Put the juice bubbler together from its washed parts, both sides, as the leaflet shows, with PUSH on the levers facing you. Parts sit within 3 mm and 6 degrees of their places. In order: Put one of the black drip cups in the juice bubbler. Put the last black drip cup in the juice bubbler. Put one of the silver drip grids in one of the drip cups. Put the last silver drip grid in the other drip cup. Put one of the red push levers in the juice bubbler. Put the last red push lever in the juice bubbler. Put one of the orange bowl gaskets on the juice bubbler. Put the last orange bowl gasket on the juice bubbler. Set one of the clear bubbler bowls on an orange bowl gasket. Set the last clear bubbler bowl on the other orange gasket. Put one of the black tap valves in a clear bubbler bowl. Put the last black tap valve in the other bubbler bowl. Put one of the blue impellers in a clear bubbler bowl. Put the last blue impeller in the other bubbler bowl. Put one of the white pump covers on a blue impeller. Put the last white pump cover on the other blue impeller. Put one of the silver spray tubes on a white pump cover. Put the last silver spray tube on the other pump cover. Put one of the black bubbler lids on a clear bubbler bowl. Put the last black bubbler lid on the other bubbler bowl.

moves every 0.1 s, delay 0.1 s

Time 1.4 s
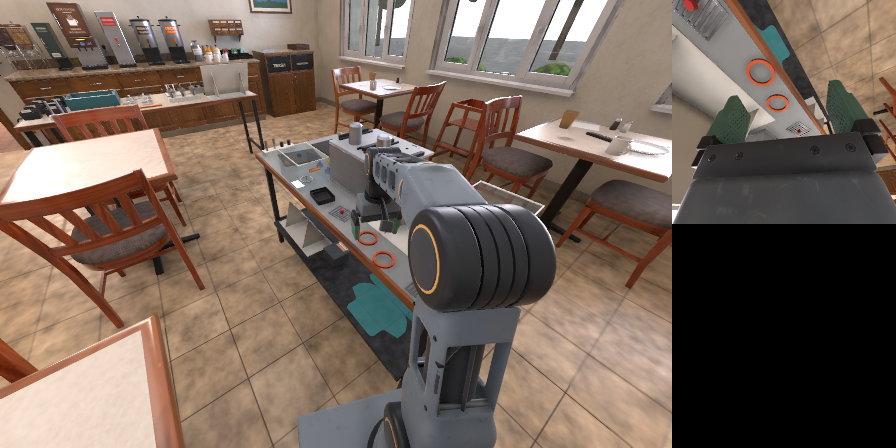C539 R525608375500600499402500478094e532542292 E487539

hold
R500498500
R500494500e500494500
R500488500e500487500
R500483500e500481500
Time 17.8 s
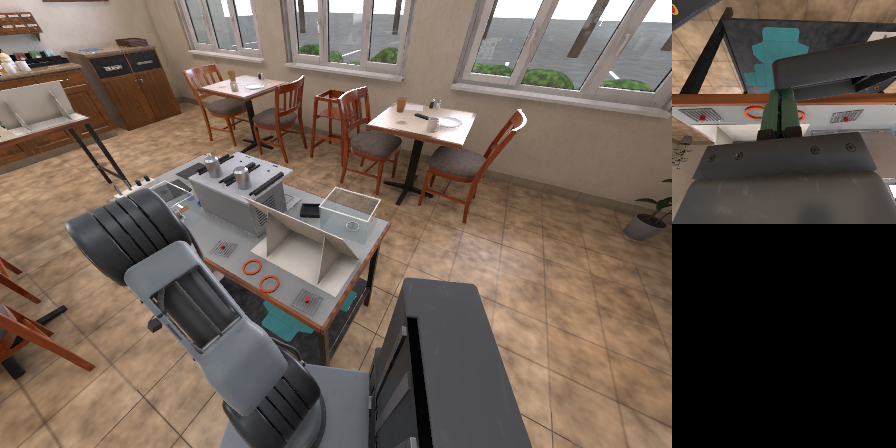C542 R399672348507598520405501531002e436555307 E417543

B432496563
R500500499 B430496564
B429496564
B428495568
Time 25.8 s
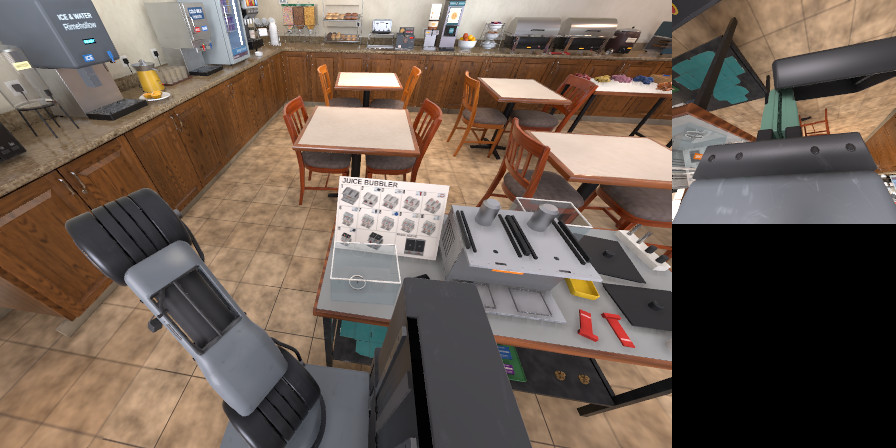C542 R399672348507598520405501531002e436555307 E417543

B498500500
B494500500
B488500501
B483500500
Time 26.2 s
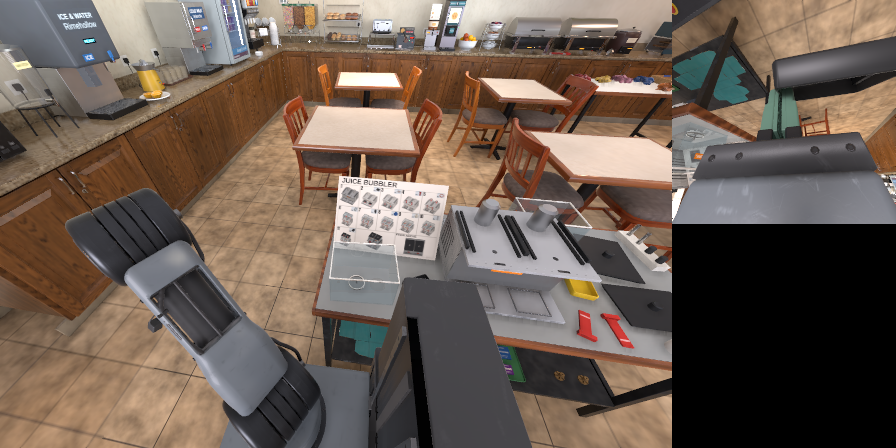C542 R400672348507598520405501531002e436555307 E417543

B477500498
B472500497
B467500497
B461500497
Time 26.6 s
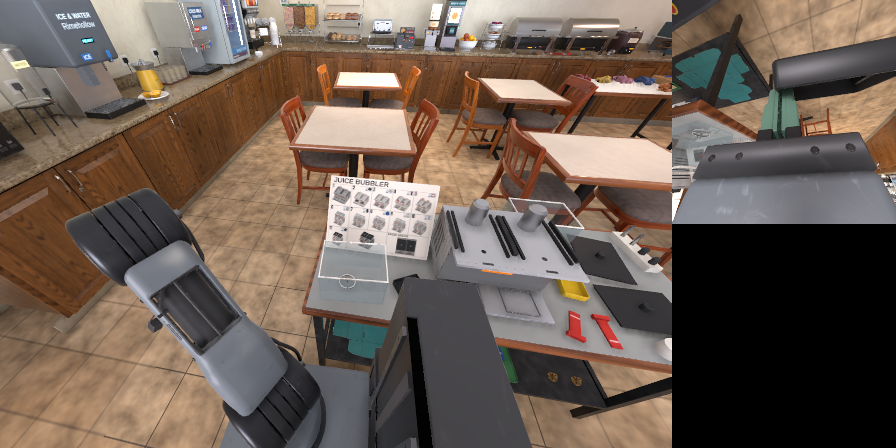C542 R400672348507598520405501531002e436555307 E417543

B456501497
B452501498
B448501500
B444501501
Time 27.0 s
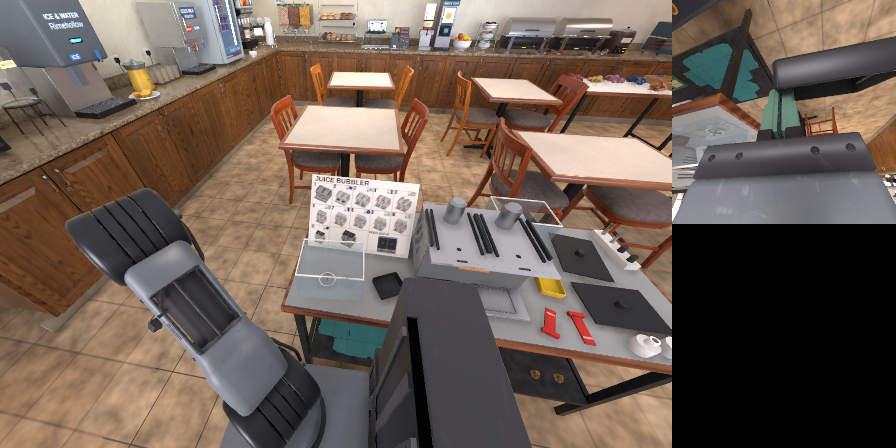C542 R400672348507598520405501531002e436555307 E417543

B441501501
B437501502
B434500503
B432500504
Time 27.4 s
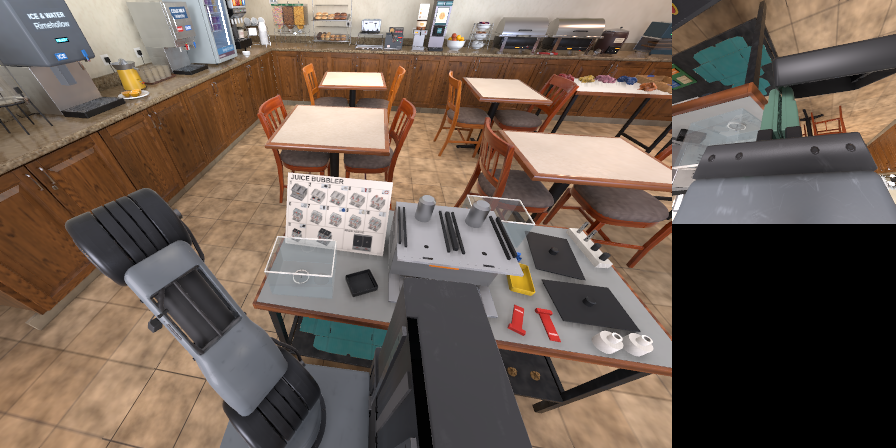C542 R400672348507598520405501531002e436555307 E417543

B430500503
B428500503
B427500503
B426500503
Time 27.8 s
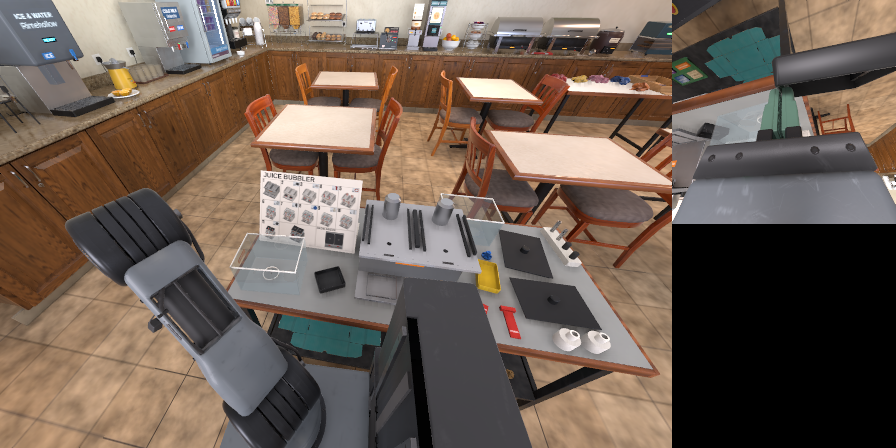C542 R399671348507598520405501531002e436555307 E417543

B425500503
B425500503
B427500503
B427500503
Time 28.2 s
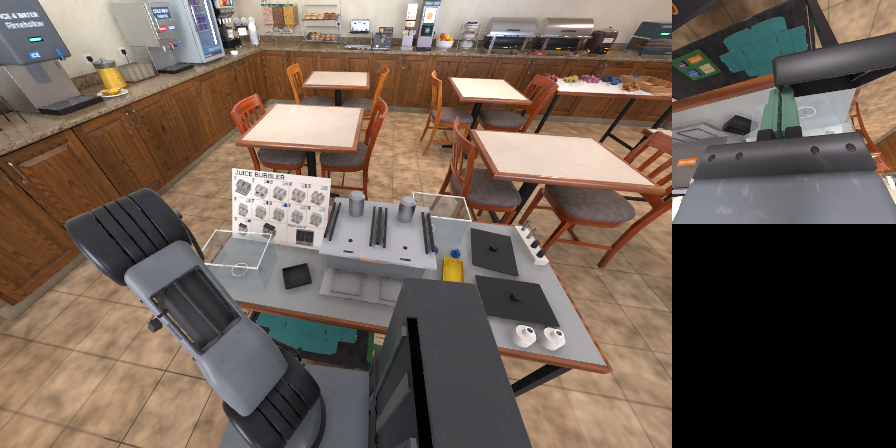C542 R399672348507598520405501531002e436555307 E417543

B429500503
B430500503
B433500502
B435500502
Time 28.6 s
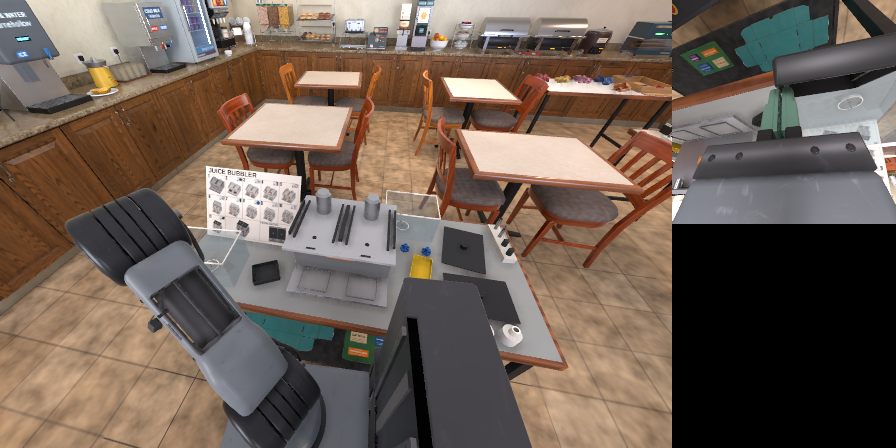C542 R399672348507598520405501531002e436555307 E417543

B438500502
B441500503
B445500502
B449500502
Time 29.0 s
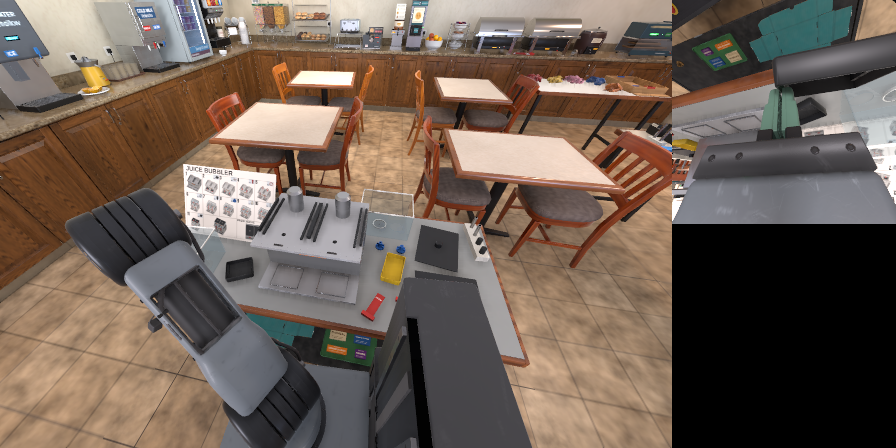C542 R399671348507598520405501531002e433555307 E417543

B453500502
B458500502
B463500501
B468500501
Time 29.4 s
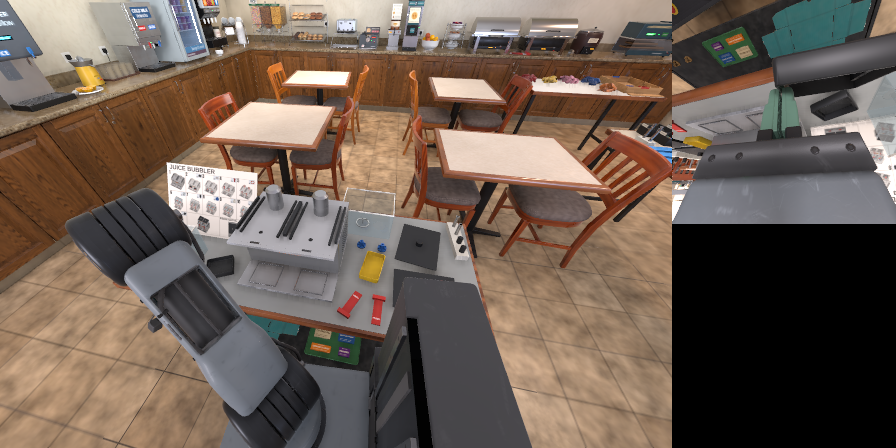C542 R399671348507598520405501531002e436555307 E417543

B473500501
B479500501
B484500500
B490500500
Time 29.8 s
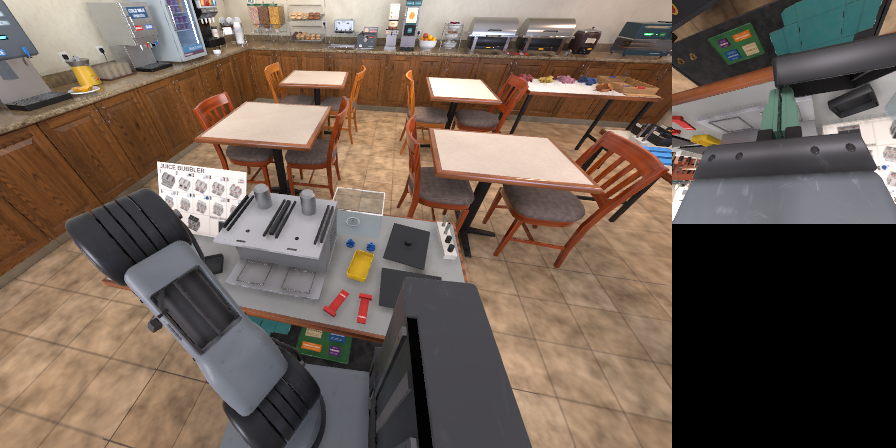C542 R399671348507598520405501531002e435555307 E417543

B495500500
hold
hold
R503494503503500499500
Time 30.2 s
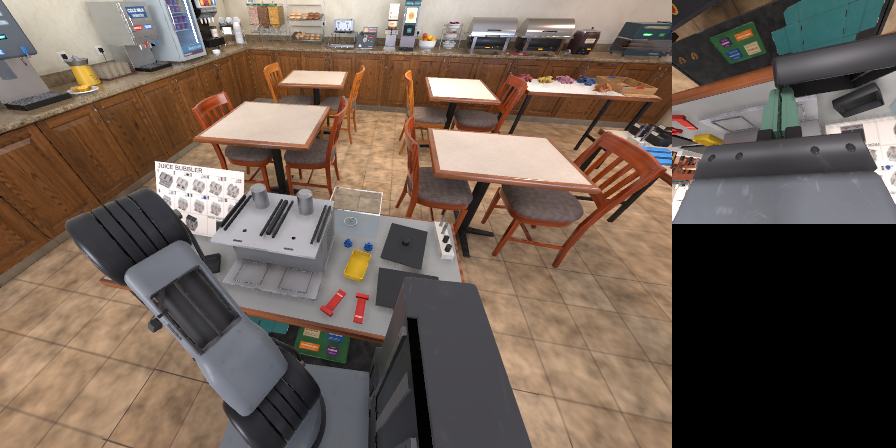C542 R399671348507598520405501531002e436555307 E417543

R507489507506499498500
R514492513511498497500
R521499520515498496500
R524501526517498495500
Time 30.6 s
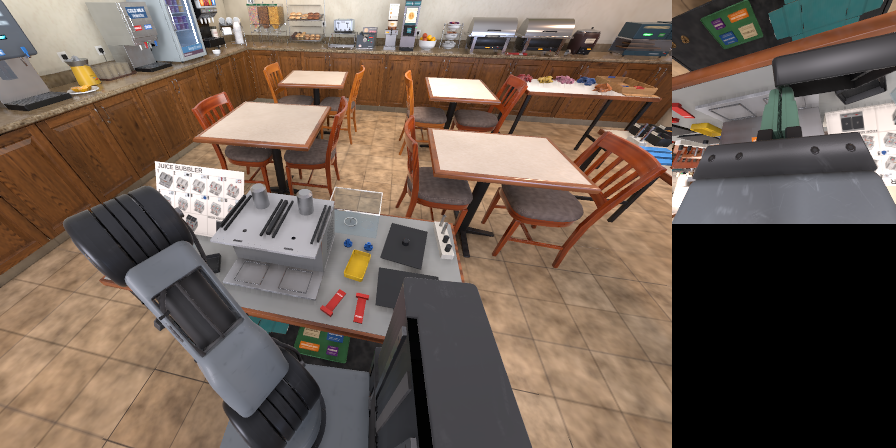C542 R405669353511593534404501528002e438553306 E417543

R526502529517498496500
R528506533516498496500
R529512536515498497500
R530517538513498497500
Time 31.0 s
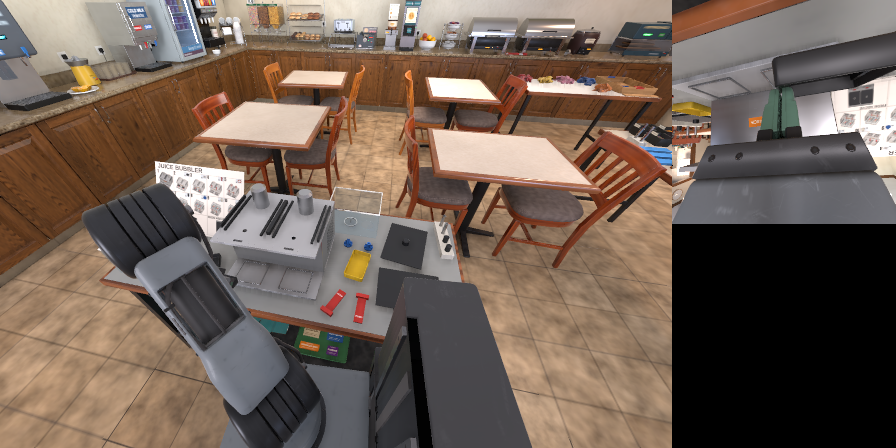C542 R417671367514582556403500525002e439556312 E417543

R530519537510497498500
R528516539507497499500
R525512538505497499500
R519512530
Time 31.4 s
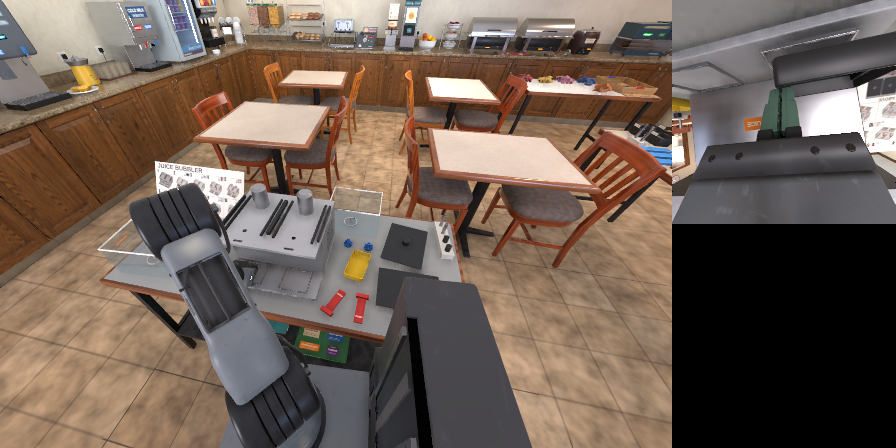C542 R429678384513575565402499521002e442563324 E417543

R512513519502499500500
R506509509
hold
hold
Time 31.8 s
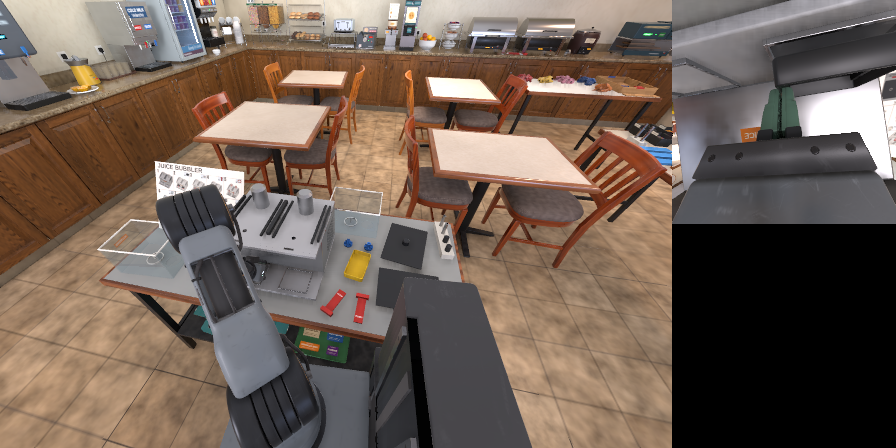C542 R432682389513574566402499520002e443567329 E417543

hold
R500502501
R500504502500500501500
R500507501
R500509500
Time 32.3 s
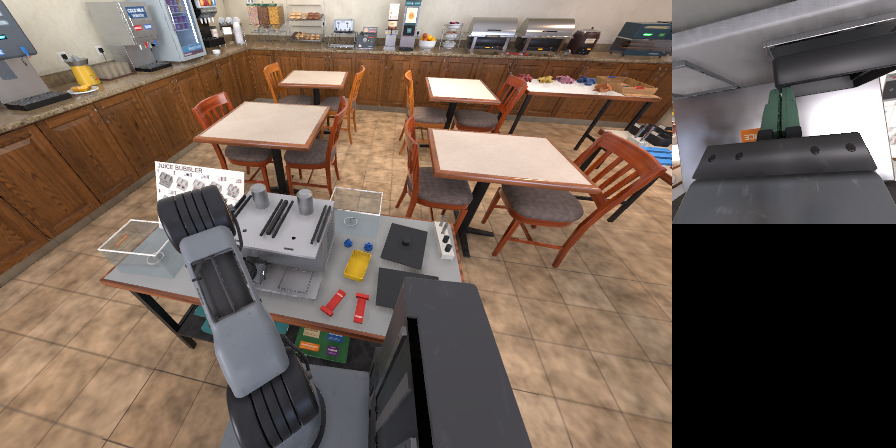C542 R432683389512574566402498520002e443568329 E417543

R499506500
R499502500
hold
hold
